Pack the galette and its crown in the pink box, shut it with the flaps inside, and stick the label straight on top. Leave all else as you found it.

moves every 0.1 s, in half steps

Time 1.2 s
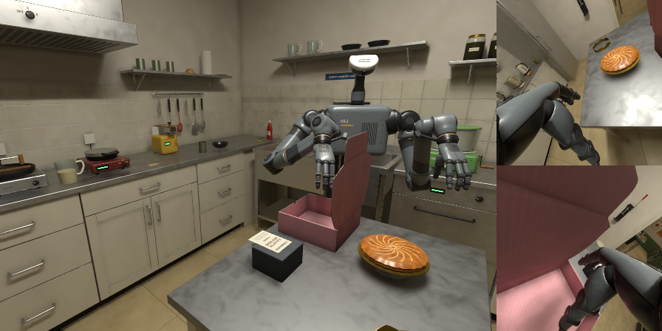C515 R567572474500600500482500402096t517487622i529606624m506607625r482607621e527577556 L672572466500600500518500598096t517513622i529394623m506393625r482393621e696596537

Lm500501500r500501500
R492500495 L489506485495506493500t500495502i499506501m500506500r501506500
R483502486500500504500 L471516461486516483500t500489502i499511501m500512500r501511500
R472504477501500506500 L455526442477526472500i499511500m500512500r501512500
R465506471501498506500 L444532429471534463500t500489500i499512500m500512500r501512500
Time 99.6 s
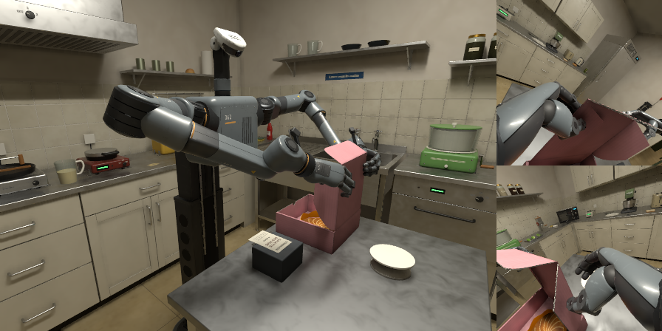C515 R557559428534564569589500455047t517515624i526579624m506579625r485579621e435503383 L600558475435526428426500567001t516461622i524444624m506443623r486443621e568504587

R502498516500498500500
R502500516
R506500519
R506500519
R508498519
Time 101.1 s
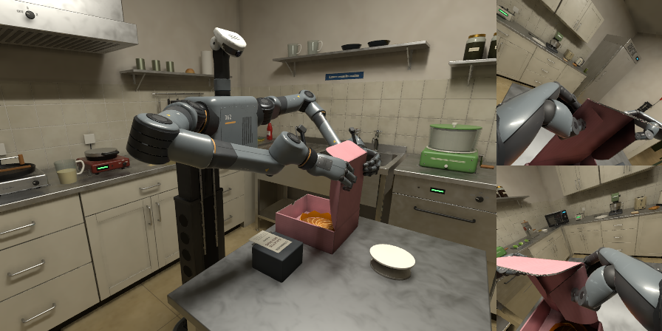C515 R565559440545564562580500440020t517533621i525568624m506570623r485572621e445517381 L601558475435526428426500567001t516461622i524444624m506444623r487443621e568504587

R507498507500514500500t500506499i499492498m500495500r501493500 Lt502487495i500508497r499501500
R508498503500510500500t501507499i499492498m500496500 Lt503485494i500509497m500507496
R508500501500508500500t502509498i499492498m500496499r500496500 Lt502486495
R508500499500508498500t502510497i499492498m500496499r500497500 Lt502489496i500507498m500506497r499501500
Rt501510497i499493499m500496500r500497500
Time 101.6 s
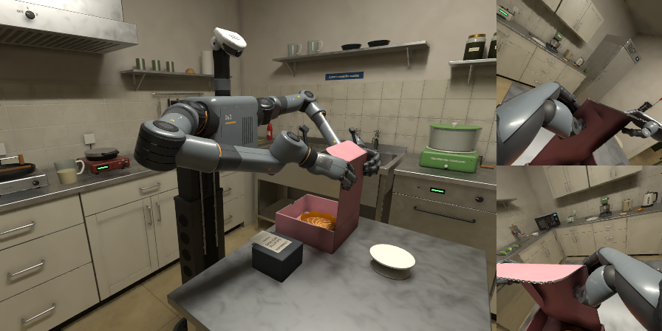C515 R567559440551564557574500433006t517539620i525560622m506563623r486564621e448521382 L601558475435526428426500567001t516461622i524444624m506444623r487443621e568504587

R500498500500502500500t500503499i500497500m500498500r500497500
Rt499496502i500500501m500500501r500497500
Rt500498501i500499500
Lt502488496i500508497r499501499
Rt501504499i500497500m500498500r500498500
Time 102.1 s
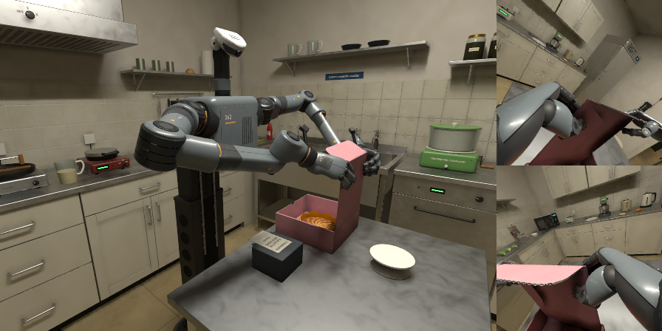C515 R567558440552564557574500433008t516537621i525560623m506563624r486560621e448521382 L601558475435526428426500567001t516461623i524444624m506444623r487443621e568504587

hold
Rt500505499r500498500
Rt500507498i500496498m500498499r500497499
Rt501509497i500494498m500498499r500496499 Lr499500500
Rt501509497m500498499
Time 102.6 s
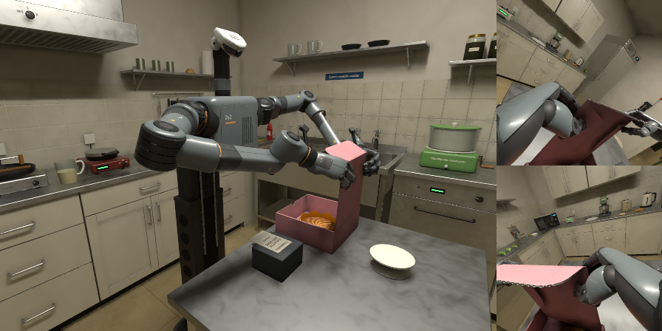C515 R567558440551564557574500433002t516540621i525558623m506560623r486558621e448521382 L600558475435526428426500567001t516461623i524444624m506444623r487443620e568504587

Ri500494498m500497499r500497499
R493502507496500496500i500494498m500497500r500497499e498502500 L491502505496498496500
R478508520487498487500t501509497i500493498 L476506520487498485500
R465512529482498480500t501510497r500497499 L461508530482500478500t501486495i500508497m500506497r500502500
R463516533480498478500t501513495i499492497m500497499r500497499 L457512532480498478500t501484494i500510496m500507496r500502499
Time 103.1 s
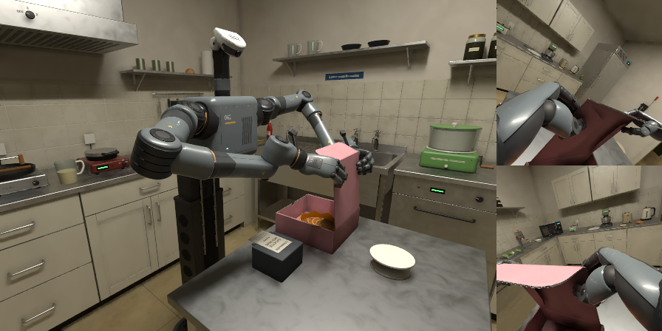C515 R562559444558564551574485435001t517540621i524557623m506558623r487557621e445525382 L595559479439526425426515565000t516461623i524444624m506444623r487443621e565504590

R465518531480498478500t501516494i499491497r500497499 L459514532480498478500t502482493i499511496m500508496r500503499
R467518529480498478500t502517493m500497498 L461514530480498476500t502481492i499512495
R465526531476498474500t502518493i499490496m500496498r500497499e478552516 L457520532476498474500
R456540538471500467500i499489496m500495498e476564524 L450532538471500467500
R452550544469500463500e473572530 L446542543467502463500
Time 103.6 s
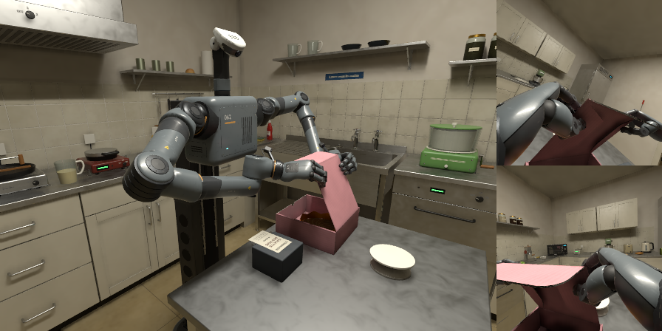C515 R551564453574556537566450443000t516541621i524557623m506558623r486558621e438540386 L583564489448523418434549556000t516460622i524444624m506444623r487443621e562505594

R449556547467500463500r500496498e477568532 L448548543465502463500
R456558542467500463500e487558531 L452550540467502463500
R464560537469498465500e499548528 L461552532469500465500
R471560531473498469500e508540523 L467552527471500469500
R473560530473498469500 L470554525473502469500
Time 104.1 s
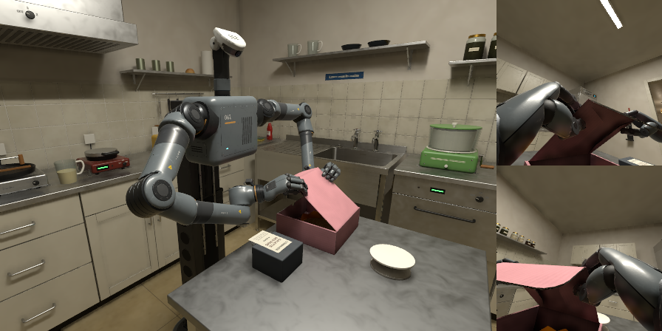C515 R540578463590537523543418463000t516541621i524557623m506558623r486558621e435554394 L572578499454515412457582537000t516460622i524444624m506444623r487443621e565519591

R478550522476498478500t502513495i500492497m500496498r500497499 L476544520478502476500t502489497i500506498m500505498r500502499
R485528509483494492500t501510497i500493498m500497499 L487524513487502487500t500499500i500501500m500501500r500501500
R492510497487492505500t501506498i500496499m500498499r500498499 L495506506t500501500i500499500m500499500r500499500
R493504493489494509500t500501500i500499500m500499500r500500499 L500502504i500498500m500498500r500498500
R491504491491494511500t500500499i500500499m500501500r500501500 L502502504t500498499i500500499m500500499r500499500
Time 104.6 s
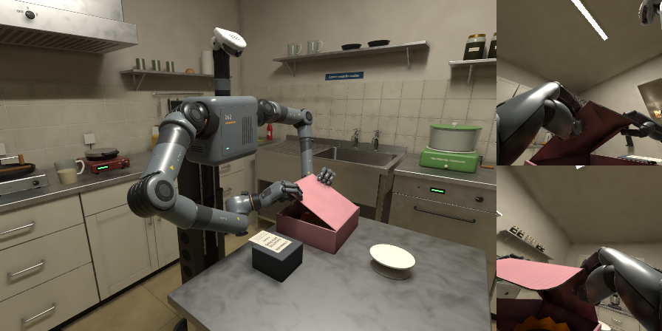C515 R537583464590537523542412478003t516539622i525559624m506558624r486557620e436554394 L570583502455512412465589530005t515464623i524443624m506442623r486442621e566526589

R491504489491494511500t499499499i500500499r500502500 L502502504t501498499i500499500m500500499
R493502489487490513500t500501499i500498499m500499499r500500501 L505502509t501502499i500496500m500496500r500496500
R495498489478486518500t500501499i500498499m500499499r500501500 L514500517t501509499i501491500m500489501r499491500e504492496
R497496490472482521500t500495500i500503499m500505499r499507500 L520500522t501506500i500495501m500493502r500495500e504492496
R497494488472480523500t500486501i501510500m500511500r499512500 L522500524t501510500i501493501m500492501r499493500
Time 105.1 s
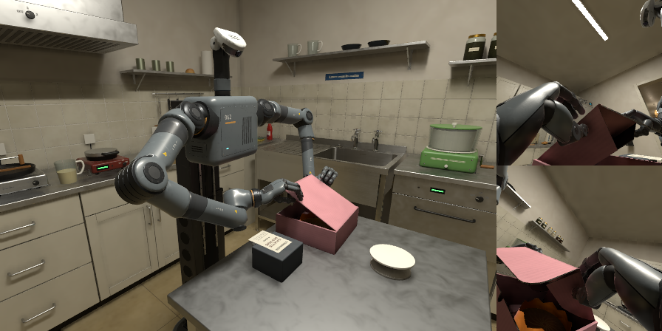C515 R535584462579556525557418500014t516534622i525565624m506563623r486563621e433542388 L574583506455512412465589530020t516471623i525435625m506434624r486435621e566525589

R497494490472480525500t501490501i500505500m500507501r499507500 L522500526t501506501i500495501
R497492492470480525500t501489501i501509500m500508501r499508500 L522500526t500505501i501494500m500496500r499494500
R499492492472480523500t501495501i501507500 L522500524t500503501
R499494492474480524500t500492501i501511500m500508501r499508500 L522500524t500503500i500496499m500497500r500496500
R498496496478484520500m500505500 L516500518i500497500
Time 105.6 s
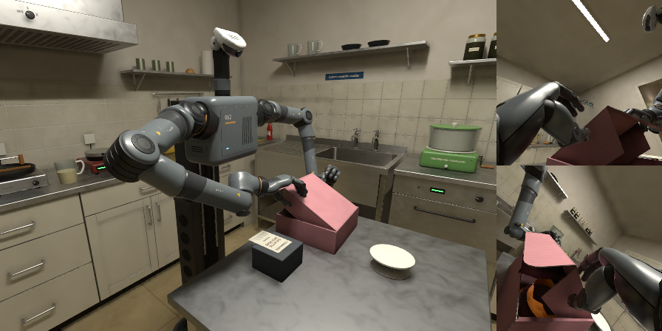C515 R534583459559578520571438532042t517519624i527579624m506575625r485575621e431527384 L580583513454512412465589530034t517479624i526428624m506428624r485427621e566525589

R500498498487490511500i500504500m500503500e507478495 L509500511
Ri500500501
R500498500i500498500
hold
Ri500497500
hold
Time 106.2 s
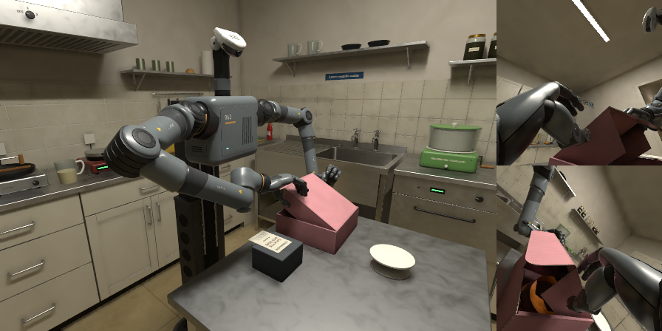C515 R534583459556580519572441536045t517517624i527580625m506577624r485577621e432524383 L580583513454512412465589530037t517480624i526426625m506427624r485427621e566525589

Rt500498499i500500501m500502500r500502500 L499488506499500494500t500494500i499506500m500504500r500505500
Rt500498500 L498460520496502478500t500489500i499511500m500510500r501510500
Rm500502500 L493434528492504459500t500488500i499512500m500511500r501511500
R498500500i500500499 L488418525489506447500t500496500i499506500m500505500r500505500
L480418520487508441500t500496500i500503500m500504500r500504500
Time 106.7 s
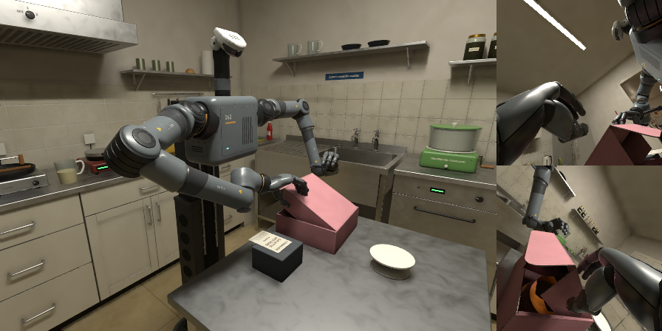C515 R534583459556580519572441536049t516515624i527580625m506579624r485579621e432524383 L578568519457521412498597525015t517469624i525438625m506437624r486437621e562514594

L473430514486508438500t501496499i500504499m500501500
L463442509484510438500t500499500i500501500r500501500
L453456508484510438500t500496499i500503499m500501500r500501500
Ri500499500 L443474513484510440500t501489497i500506498m500503499
L434490518484510440500t500501500i500499500m500501500
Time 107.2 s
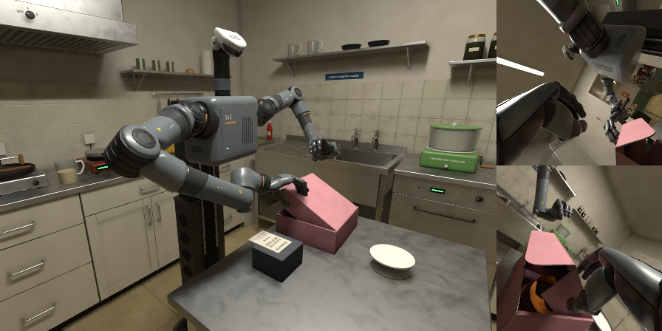C515 R534583459556580519572441536049t516514624i527580624m506579624r485579621e432524383 L566556522466532411554584509002t517460622i524444623m506440624r486440621e554498600

L432504522482510440500
L429518524482510440500t499506502
L430530518482508438500
L435538506480508440500
L443546491480510440500
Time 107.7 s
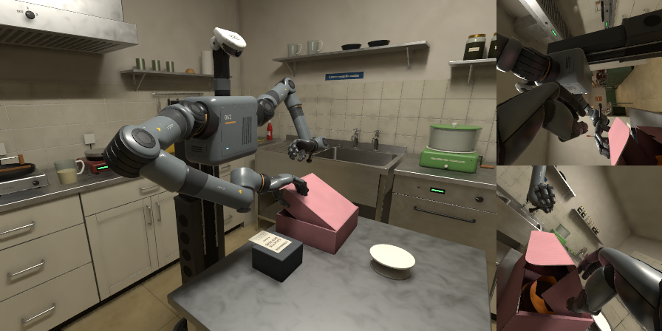C515 R534583459556580519572441536049t516514624i527580624m506579624r485579621e432524383 L548564525479531407591540492010t517467624i525440625m506440624r486440621e545487602

Ri500499501 L453554467482508440500
L466550455483506446500
L478538456488506461500
Ri500499500 L489524467492504475500
L496512484497500488500
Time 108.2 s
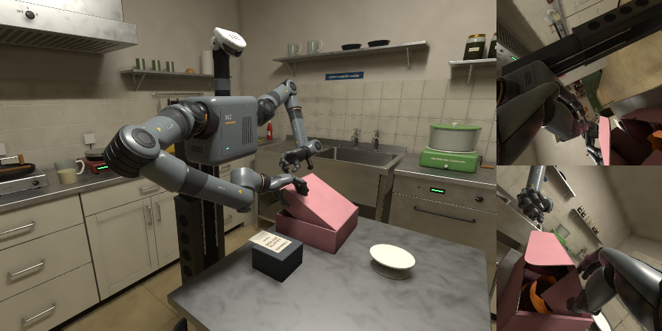C515 R534583459556580519572441536048t516514624i526579625m506579624r485579621e432524383 L541574515485526404599501485010t517467624i525440625m506440624r486440621e546490602

R498504500t500498499i500502499m500502500r500502500 L501516494
R494512501498500498500 L507536495500500500500
R490516501t500497500i500504500m500503500r500503500 L511554491
R490518501498500498500i500503500 L513560491
R492516501498500498500i500502500m500502500r500502500 L515552489
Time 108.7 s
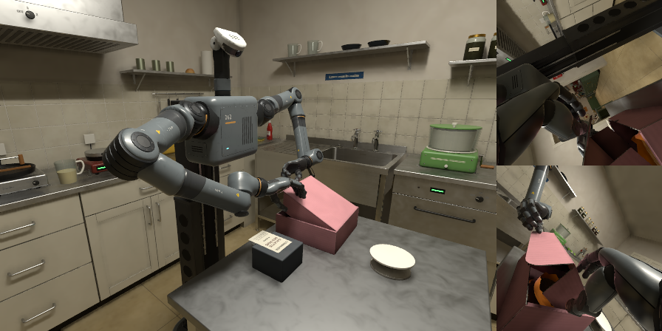C515 R532586459558580518571440537056t516511624i527584625m506582624r484582621e431526384 L544586513485525404599501485010t517466624i525440625m506440624r486440621e553499601

L515532487
Rt501499500r500501500 L517518486
R500500498i500499500 L520514484e519514486
Rt500499500m500501500r500501500 L520514484e517514488
L522514484t501502500e515516489
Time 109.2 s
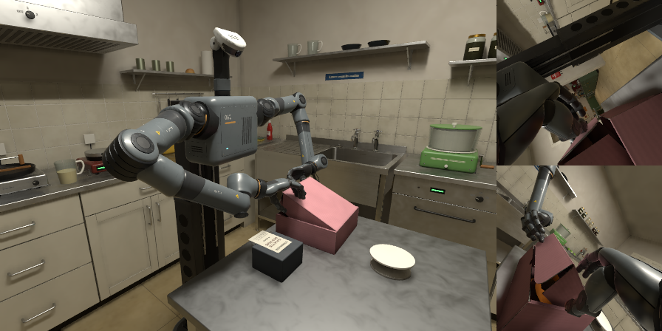C515 R531587459558580518571440537057t517510624i527584625m506583624r484583621e431527384 L549592509486525404599501485009t517465623i525440625m506440624r486440621e558506598

R498504500498500500500 L515516489e511518493
R496512504498500498500 L507516495e506514497
R495516506498500496500 L498518500e507512495
R494518503496500496500 L496518502t500502500
R494518503496500496500e508508501 L496518502
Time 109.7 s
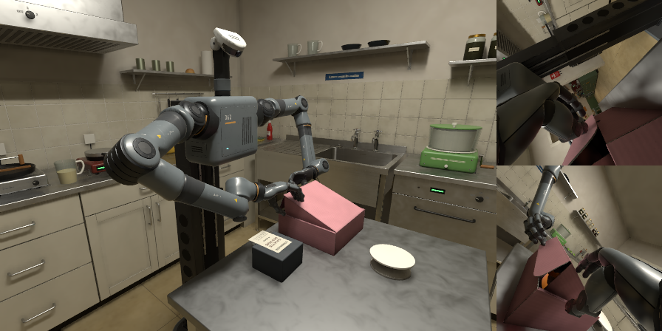C515 R530590460560578516569439538057t517510624i527584625m506584624r484584621e431529384 L550596508486525404599501485011t517467623i525440625m506440624r486440621e561510596

R496518504496500496500e508510501 L498518502
R496520504496500498500i500499500 L495510506
R496522504496500496500 L489494513t499501501
R496522504496500496500 L482482518
R494522503496500496500i500499500 L482478520t499500500
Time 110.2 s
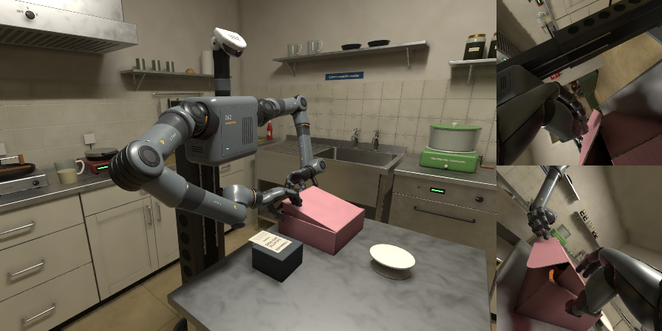C515 R529596461563576513567437540057t517510624i527584625m506584624r484584621e433533385 L547596511486526404599501485012t517468624i525440625m506440624r486440621e560509597

R496520504496500496500 L486482517t500499500
R498510502 L491490509
Lt500499500
R500502498
hold
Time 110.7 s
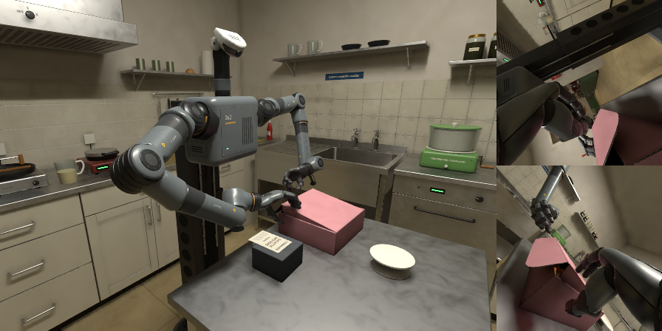C515 R529598461565575512566437541057t517510624i527584625m506584624r484584621e433535385 L546594513486526404599501485011t517467624i525440625m506440624r486440621e558506598

R500500500
hold
L500492502500502500500t500505500i500495500m500495500r500495500
L501478506500506498500t500510500i501489500m500490500r499490500
L505464511501510494500t500515500i501485500m500486500r499489500
L507452509501516492500t500517499i502483500m500485500r499487500
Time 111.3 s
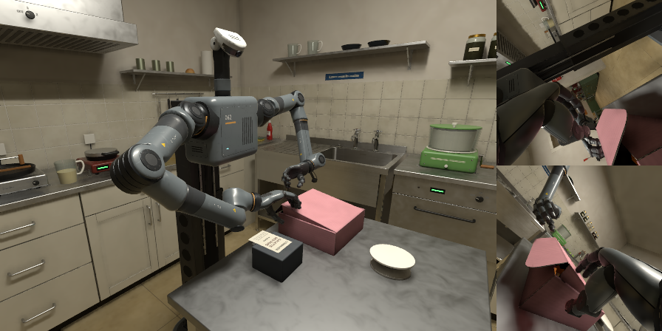C515 R529598461565575512566437541057t517510624i527583625m506584624r484584621e433535386 L546589515482526405598498481030t517476624i526430625m506430624r485431621e556502599

L512448501503522492500t500515499i501485500m500485500r499484500
R500498500 L521452488507526493500t500510500i501491500
R502494498 L530458479509526493500
R502490498502500502500 L537462471509524493500
R502486496 L539464470511520495500
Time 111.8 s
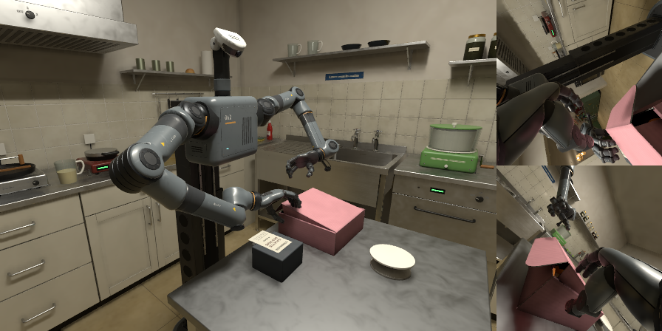C515 R529597461564576513566437541057t517510624i527583625m506584624r484584621e433534385 L552577511464534413591493460060t516492624i527415625m506415624r484415621e557500598

R504478496504500504500 L539464470510518497500
R504472496504500504500 L537464469510514499500
R507468493504500504500 L537464467512512499500
R509466493506500505500 L531470469512510501500
R511464489506500505500 L521478472510506503500
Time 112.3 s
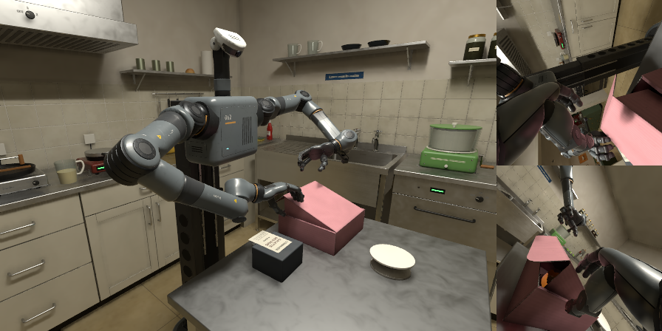C515 R531589460561578515569438538057t517510624i527583625m506584624r484584621e431529384 L561567503453544423585498447060t516492624i527415625m506415624r484415621e565504591

R513462487506500505500 L512490481506502503500
R513464487505500507500e498470496 L505502492
R515464487505500507500e502470496 L500512500
R515466485506500505500e498470496 L498520504
R518466484506500505500 L498522502
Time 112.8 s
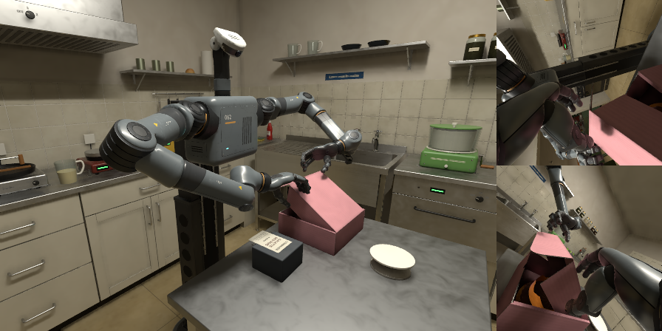C515 R534579456557580520572440535057t517510624i527583625m506584624r484584621e430520383 L563569501452545425584500446060t516492624i527415625m506415624r484415621e567506588

R522464478507500507500 L498518500
R534466475507500509500t500505500i500495500m500495500r500495500 L498514500
R555470473505502513500t500510500i499489500m500489500r501489500 L500508500
R581474473508502521500t500512500i499488500m500488500r501488500
R609480470517504532500t500511500i499488500m500488500r501488500
